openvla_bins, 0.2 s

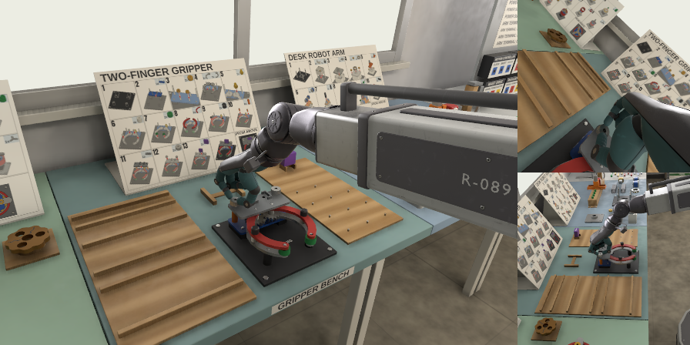R -48 63 805, -5 88 47, -77 -33 55, 0, tips 18 33 104, 18 63 104, 7 32 73, -8 29 66, -17 31 58. Base. Camera 510, 5 -88 -48

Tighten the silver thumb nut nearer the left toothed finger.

127 129 127 125 191 162 0 128 128 128 128 128 128 128 128 127 128 128 127 128 128 128 128 128 128
